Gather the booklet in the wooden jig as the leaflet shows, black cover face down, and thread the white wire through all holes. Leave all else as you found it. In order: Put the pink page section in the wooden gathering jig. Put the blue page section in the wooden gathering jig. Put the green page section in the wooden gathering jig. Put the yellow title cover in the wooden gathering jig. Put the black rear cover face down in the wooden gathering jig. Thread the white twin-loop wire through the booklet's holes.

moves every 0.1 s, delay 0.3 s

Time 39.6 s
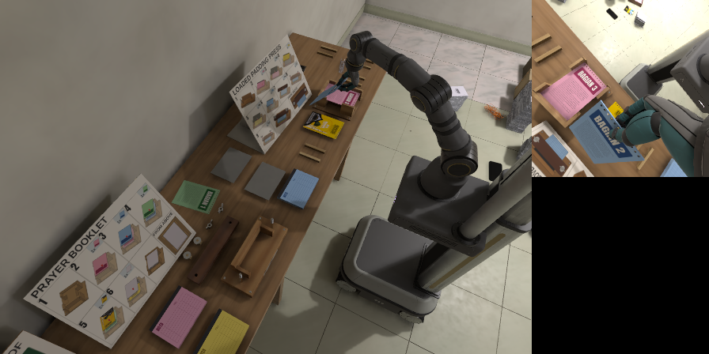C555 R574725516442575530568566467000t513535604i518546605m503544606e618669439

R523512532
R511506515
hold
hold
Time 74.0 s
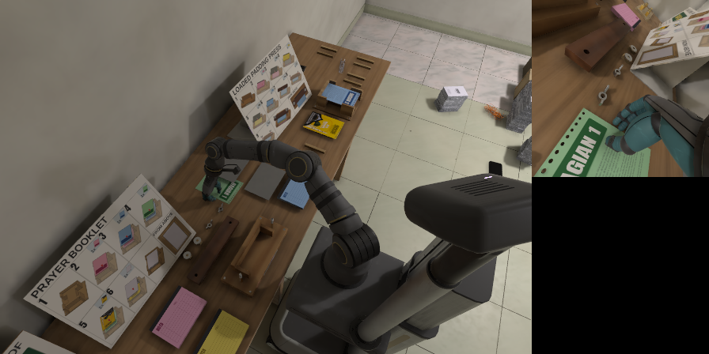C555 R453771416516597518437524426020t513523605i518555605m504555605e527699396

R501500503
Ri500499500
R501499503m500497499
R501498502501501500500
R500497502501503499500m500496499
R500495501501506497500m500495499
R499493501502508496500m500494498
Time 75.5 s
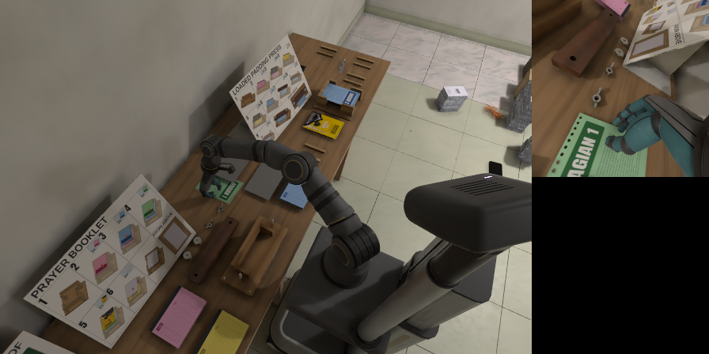C555 R453767417529594518430534437018t513523605i518555606m503553605e524696393

R497507493500487507500
R498510494500487507500
R500510498500492504500
R501507501500496502500
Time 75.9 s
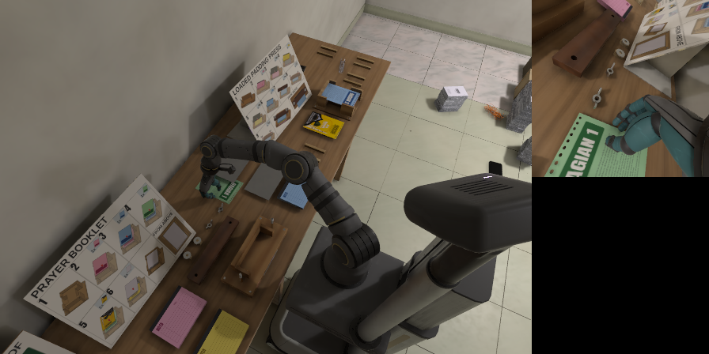C555 R452768416526595520432532434019t513523605i518555606m503555606e524696393

R502503502
R502501503
R502501504
R502501504
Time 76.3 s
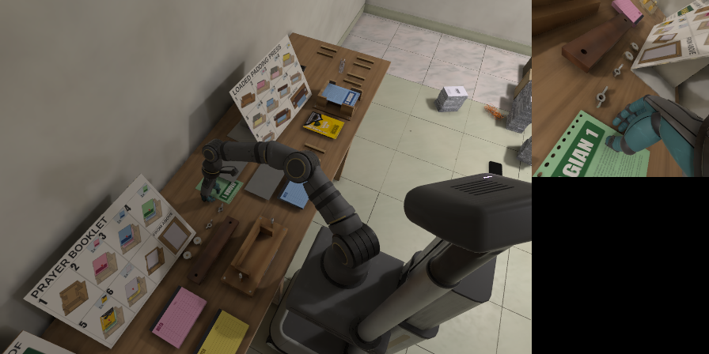C555 R452771415519596522438529427019t513523605i518555606m503555606e525697394

R502500503
Ri499501500
R501499502i499501499
R501499502m501499499
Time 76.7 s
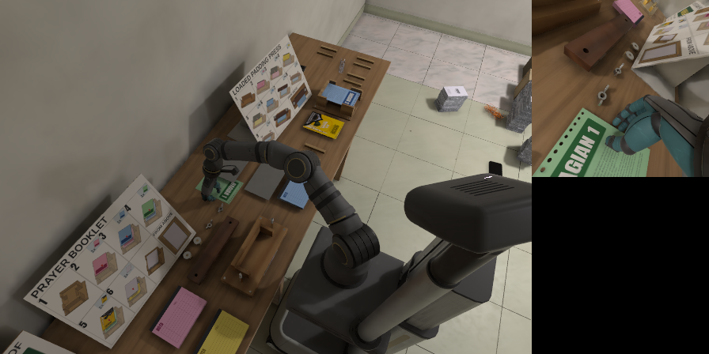C555 R452771416518596522438529427019t513523605i518555606m503555606e526697395

hold
R501498501500500499500m500497499
Ri501500501m500497499
Rm500496499
Rm500495498
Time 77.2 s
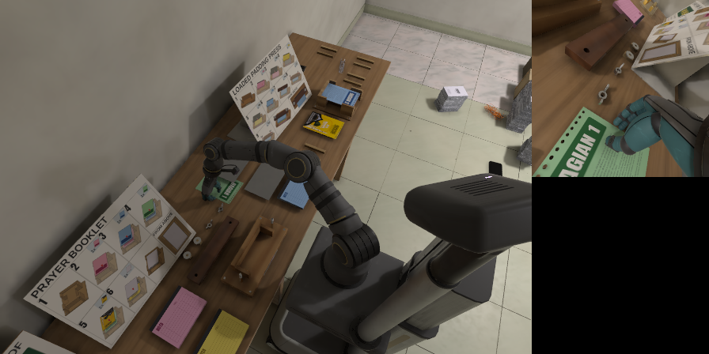C555 R453771416519596522438529427021t513523605i517555605m504557606e526697395

hold
Rm500494498
hold
Rm500494498
hold
R501499502m500493498
hold
R501498502
Rm500492497
R501497502m500491497
Rm500492497
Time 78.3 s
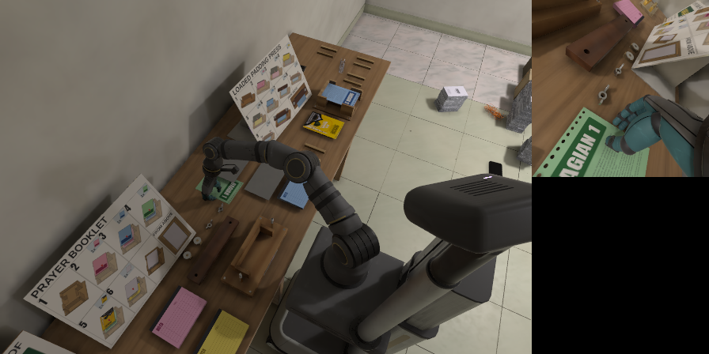C555 R453770416519596522438529427021t513523605i518556606m504557606e525697394

Rm500502501
Rm500505502
Rm500505502
R500500500499500500500
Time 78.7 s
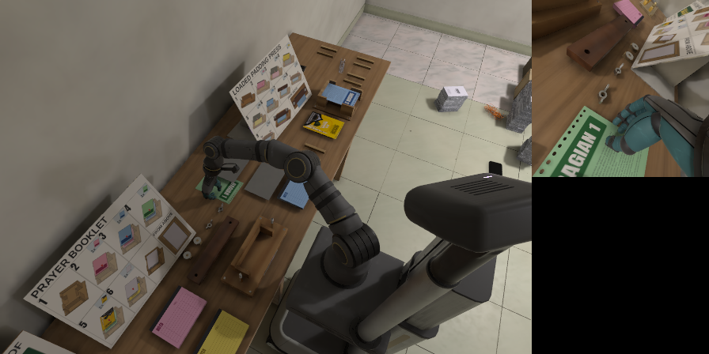C555 R453770417519596522438529427017t513523605i518556606m504550603e526697394

hold
hold
R499500497501506499500
R497500495502511498500
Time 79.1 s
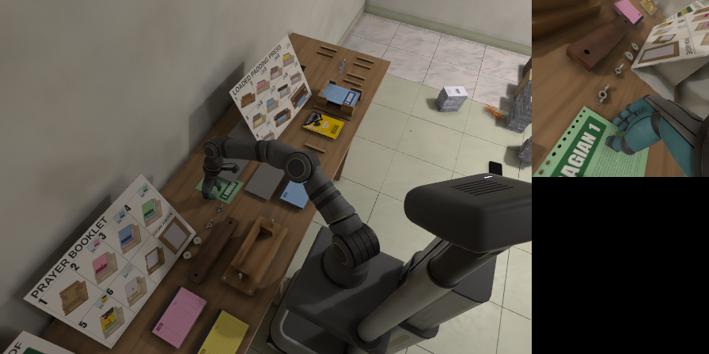C555 R453770417519596521438529427019t513523605i518556606m504555605e526697394

R496499493503514498500
R496499494503514498500
R498501496502512499500
R500503499502508499500
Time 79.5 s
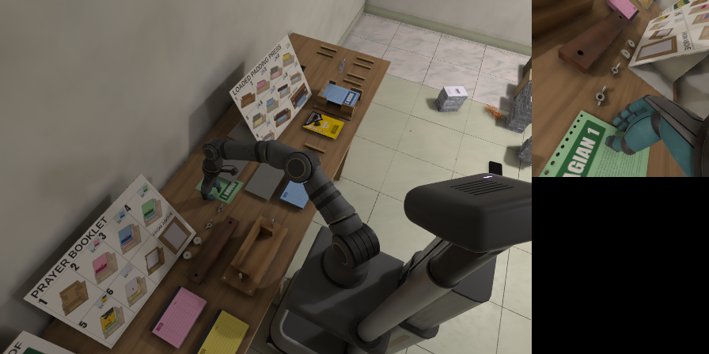C555 R452770416523595521432531433019t513523605i518556606m504555605e525696394

R502503502
R502501503
R502500504
R502500504
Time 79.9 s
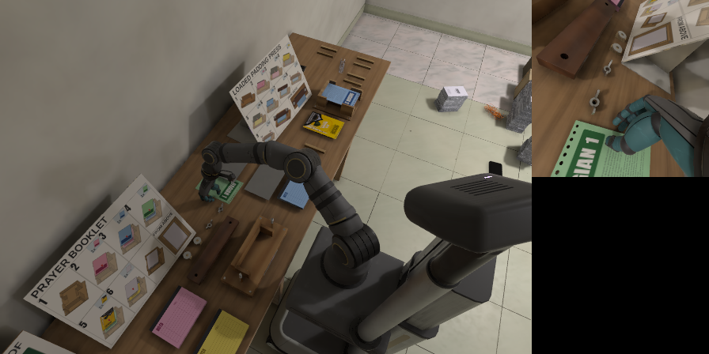C555 R452770414527594520425534444019t513523605i518556606m504555605e525693392

R502500505
R502500505
R502500505m499497499
R502500505
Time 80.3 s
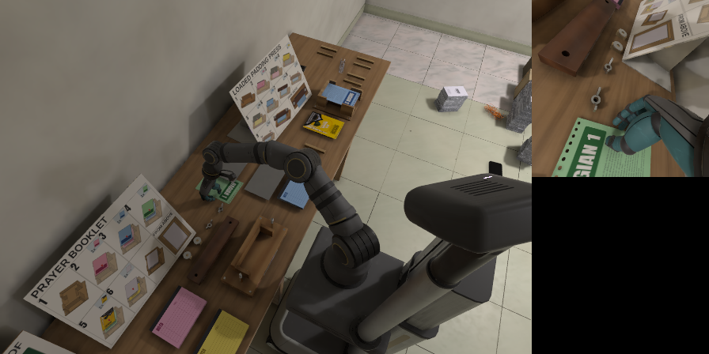C555 R452771415527594520424534444020t513523605i518555606m504557606e525693392

R502500505m499495499
Rm499494498
Rm499493498
Rm499492498
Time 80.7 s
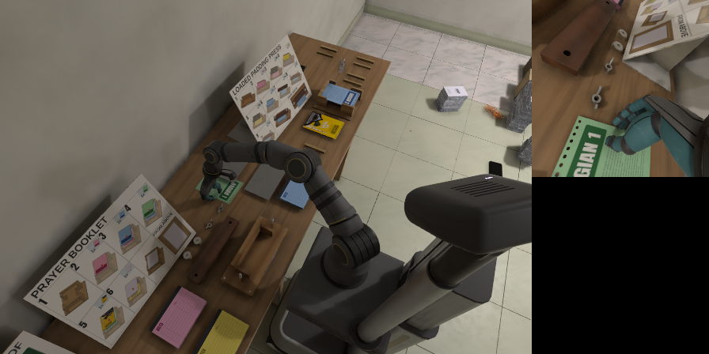C555 R453770416527594520425534444021t513523605i518555606m504559606e526693393

hold
Rm499491497
R502500505m499490497
R502500506500501500500m499489497
R502499506500501499500
Rm500488496
R502499506m500487496
R502498506m500486495
R502498506500501499500m500485495
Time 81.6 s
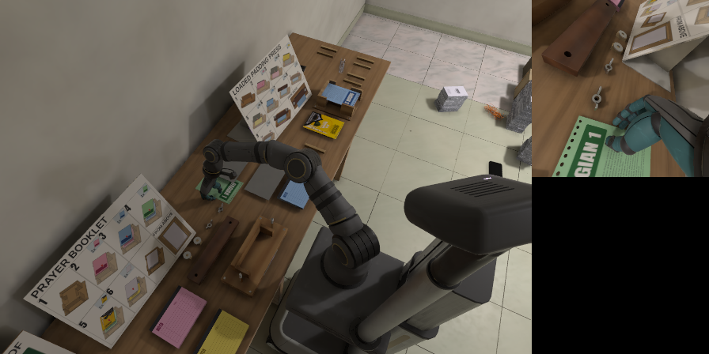C555 R453770416528594519425534443022t513523605i518555606m503560607e526694393

R502497506m500484494
Rm500483493
Rm500482493
Rm500481492
Rm500480491
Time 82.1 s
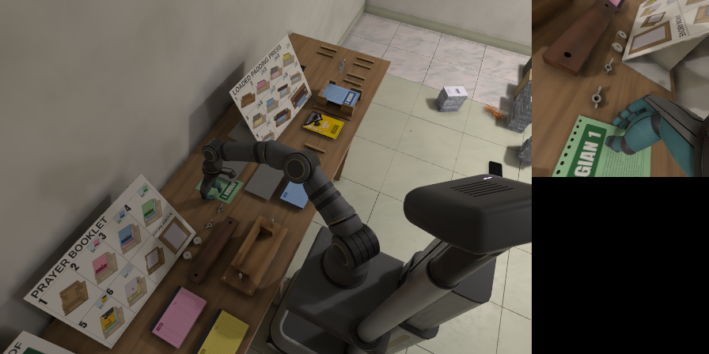C555 R453770416529594518425534443022t513523605i518555606m504560607e525694393

R502498505m500479491
Rm500479490
R502497505m500478490
R502496506m500478489
R502495506500501500500m500477489
Rm501477488
R502494507501501500500
R501497502500500499500m500497499
R500498500m499510506
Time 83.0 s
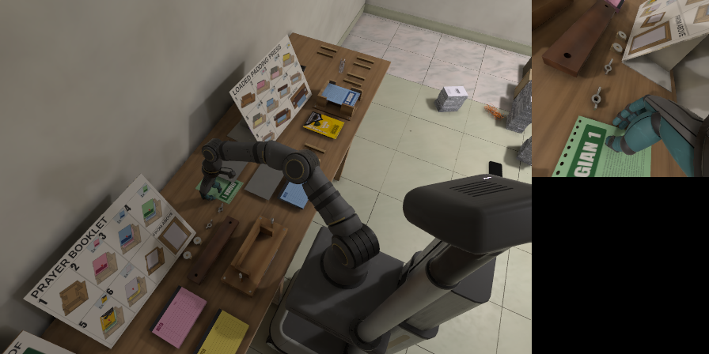C555 R453770416529594518426534442022t513523605i518555606m502559607e525695393

Rm500512507
Rm499512505
hold
hold
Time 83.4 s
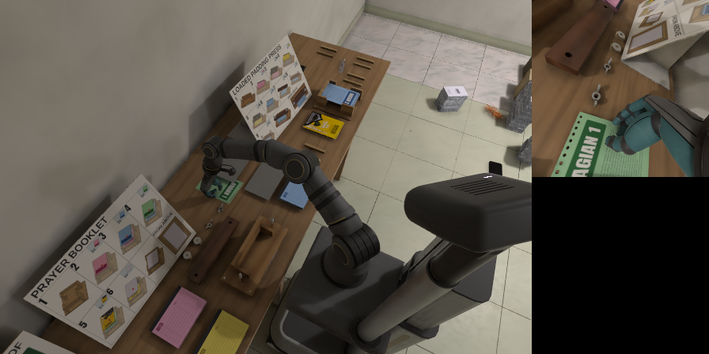C555 R453768418530594518425535443012t513523605i518555606m505541598e524695393

Ri500497500
hold
Ri500497500
Ri500496499
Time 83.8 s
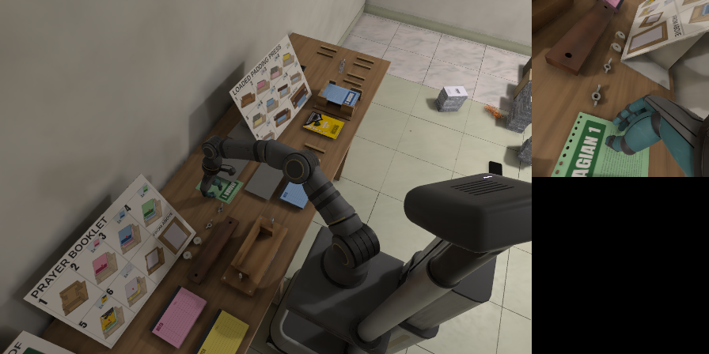C555 R453768417530594518426535443019t513523605i518555606m504555605e524695393

Ri500496499
Ri500496499
Ri500497499
Ri500497499
Ri500497500
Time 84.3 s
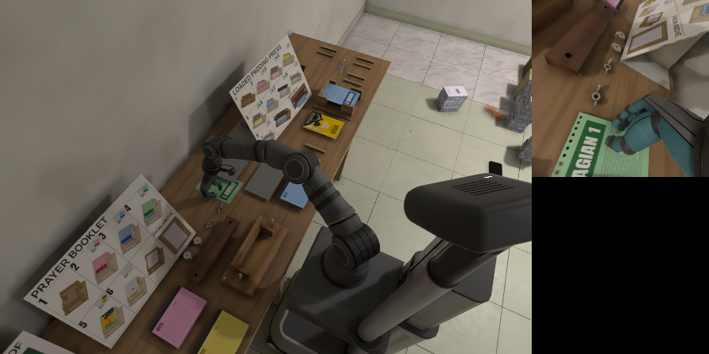C555 R453768417530594518426535443017t513523605i518551605m504555605e524695393

hold
Ri499497499
Ri499496499
hold
R500500499500501500500
R498500494500507502500
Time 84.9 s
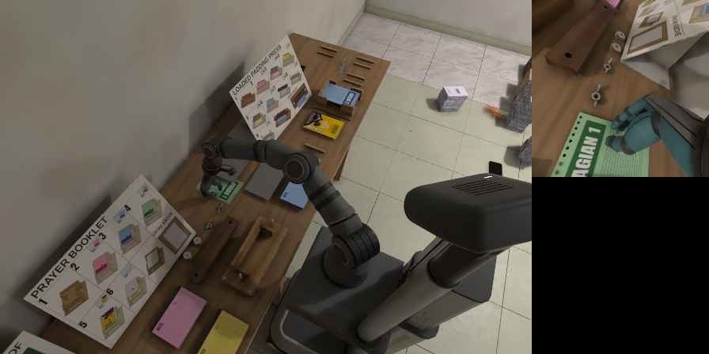C555 R453768417530594518426535443014t513523605i518545604m504555605e524695393

R497500489500514505500
R497500486500519507500
R498502488500520507500
R499505493500520506500
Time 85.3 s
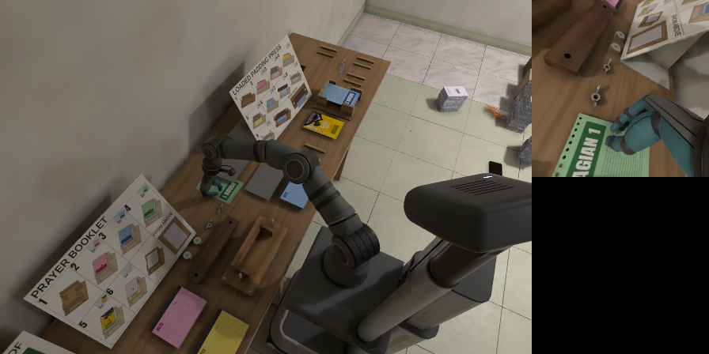C555 R453768417530594518425535444013t513523605i517542604m504555605e525694392

R501507497500519505500
R501506501500515504500e507494500
R502504502500509503500
R502502504500504501500
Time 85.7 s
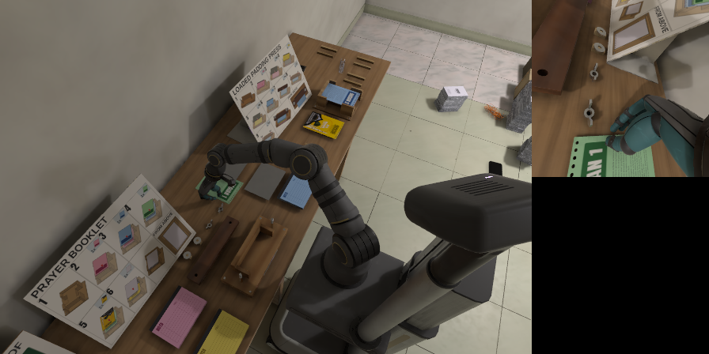C555 R452769412526596510410528466013t513523605i517542604m504555605e529687391

R502500504500501499500
R501499504501500497500
R501500504501500496500
R502500504501501496500
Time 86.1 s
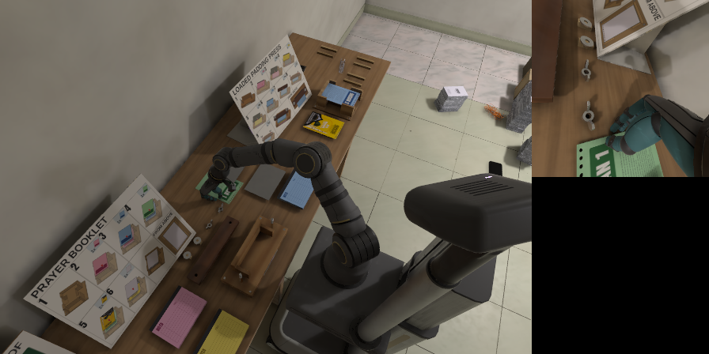C555 R452771412523597507405524479013t513523605i517542604m504555605e531685391

R502499505501501496500
R502500505501500497500
hold
hold
